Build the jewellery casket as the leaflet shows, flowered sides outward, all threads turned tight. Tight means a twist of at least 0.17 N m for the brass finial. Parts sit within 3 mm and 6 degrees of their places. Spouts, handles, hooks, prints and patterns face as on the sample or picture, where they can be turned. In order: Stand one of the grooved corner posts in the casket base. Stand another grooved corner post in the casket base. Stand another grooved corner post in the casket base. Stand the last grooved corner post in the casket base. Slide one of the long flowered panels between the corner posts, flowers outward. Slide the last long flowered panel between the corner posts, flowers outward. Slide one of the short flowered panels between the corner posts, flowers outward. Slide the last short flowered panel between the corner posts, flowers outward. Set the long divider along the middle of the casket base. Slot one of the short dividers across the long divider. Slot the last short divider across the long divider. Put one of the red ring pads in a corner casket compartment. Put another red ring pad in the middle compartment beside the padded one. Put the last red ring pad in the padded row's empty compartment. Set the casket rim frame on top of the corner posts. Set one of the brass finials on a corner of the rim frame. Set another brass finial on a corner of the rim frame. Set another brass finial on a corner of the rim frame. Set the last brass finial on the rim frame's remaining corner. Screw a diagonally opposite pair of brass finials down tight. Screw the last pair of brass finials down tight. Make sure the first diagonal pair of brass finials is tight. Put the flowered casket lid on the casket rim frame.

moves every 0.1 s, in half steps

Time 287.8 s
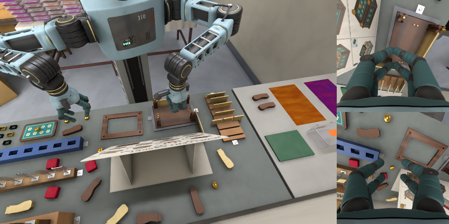C555 R413626334500600500588500548033t519475631i519525631m481525631r481475631e345581368 L509636348500600500458500591000t518507631i519494631m481494631r481507631e557574407

Lt500497499
L510502502499486498500t500499499i500502498m500503498r500497498
L524506499500466496500t500505499i500495499m500495499r500504499
L543512496500442491500t500511500i500489500m500488500r500510500
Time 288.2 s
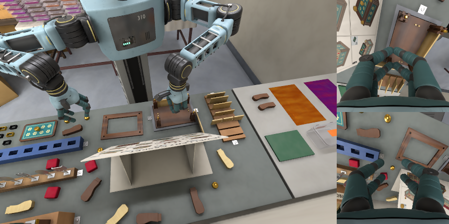C555 R413626334500600500588500548033t519475631i519525631m481525631r481475631e345581368 L510636348501600500451500587000t518508630i519493631m481494631r481508631e557574407

L555516494501424488500t500511500i500488500m500488500r500511500
L562518494499414485500t500507501
L564520494496408484500i500496500r500504500
L566518494494408483500m500499500r500501500
